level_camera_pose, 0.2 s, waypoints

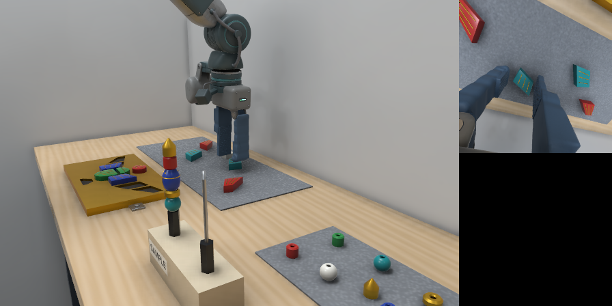R -14 233 821, -4 100 6, -56 -7 83, 47. Base. Camera 269, -1 28 96, 100 2 0
R496558455496600506444493583047 B500500500

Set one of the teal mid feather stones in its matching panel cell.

R496559455496600506444493583047
